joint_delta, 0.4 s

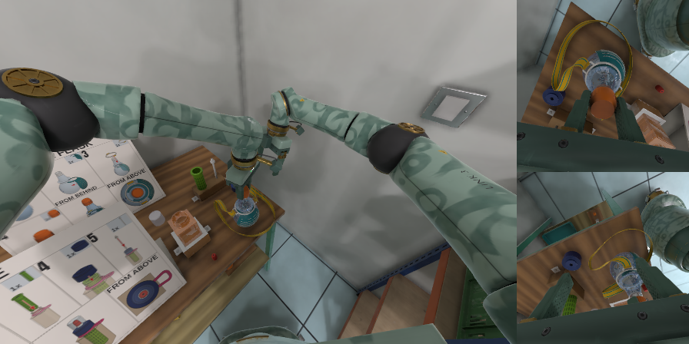R joints 89 15 -85 53 -116 104 68, 587 -93 982, -12 22 -97, -89 -45 0, 90. L joints 111 0 -122 80 132 -79 151, 486 -4 968, 2 7 -100, -84 54 2, 35. Torso joints 352. Base. Camera 142 -9 1391, 70 -8 -71, -12 -99 0

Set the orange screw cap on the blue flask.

R500499500498500500499500 L485505509501478498446490
